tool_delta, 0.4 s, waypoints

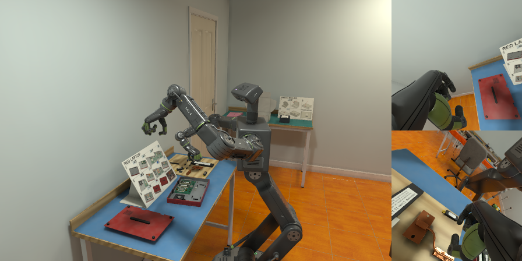R -9 785 1824, 2 100 0, 94 -2 -35, 12, tips 17 27 105, 18 64 107, 7 43 73, -10 41 65, -21 39 59. L -183 372 1160, 1 100 -1, 100 -1 -2, 18, tips 17 -23 106, 17 -70 108, 6 -43 74, -10 -40 66, -22 -39 60. Base. Camera 877, 0 29 96, 100 0 0

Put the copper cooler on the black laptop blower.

R562494524499500501502t500499501i499503501m500500501r500499502l500500502 L500500500500500500501t500500501i500500500m500500500r500500500l500500500 B500500500
